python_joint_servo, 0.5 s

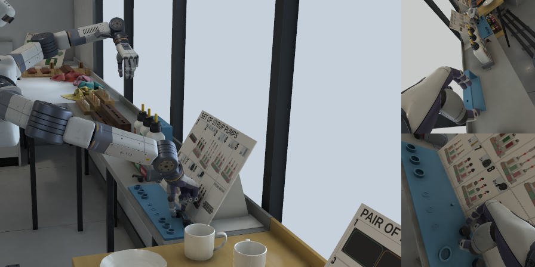R joints 96 75 -117 78 128 -43 -55, 551 -482 30, 0 0 -100, 78 63 0, 22, tips 15 21 125, 15 73 125, 6 43 74, -10 40 66, -21 39 60. L joints 114 51 -103 53 134 -92 -70, 600 385 303, 0 0 -100, -24 97 0, 52, tips 15 -13 124, 23 -81 126, 6 -81 125, -10 -40 66, -21 -39 59. Torso joints 632. Base. Camera 36 -1906 659, 36 90 -25, 93 -37 4
right.servo_j([1.675, 1.302, -2.042, 1.359, 2.238, -0.755, -0.968])
right.gripper.move(0.022)
right.move_thumb(0.015, 0.021, 0.125)
right.move_index(0.015, 0.073, 0.125)
right.move_middle(0.006, 0.043, 0.074)
right.move_ring(-0.010, 0.040, 0.066)
right.move_little(-0.021, 0.039, 0.060)
left.servo_j([1.992, 0.895, -1.805, 0.932, 2.345, -1.605, -1.219])
left.gripper.move(0.052)
left.move_thumb(0.015, -0.013, 0.124)
left.move_index(0.023, -0.081, 0.126)
left.move_middle(0.006, -0.081, 0.125)
left.move_ring(-0.010, -0.040, 0.066)
left.move_little(-0.021, -0.039, 0.059)
torso.move(0.632)
base.move(0.000, 0.000, 0.000)

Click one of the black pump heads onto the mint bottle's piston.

right.servo_j([1.674, 1.302, -2.042, 1.358, 2.239, -0.754, -0.969])
right.gripper.move(0.008)
right.move_thumb(0.015, 0.030, 0.125)
right.move_index(0.015, 0.063, 0.126)
left.move_index(0.023, -0.080, 0.126)
left.move_middle(0.005, -0.081, 0.125)
left.move_ring(-0.010, -0.040, 0.065)
left.move_little(-0.021, -0.040, 0.059)
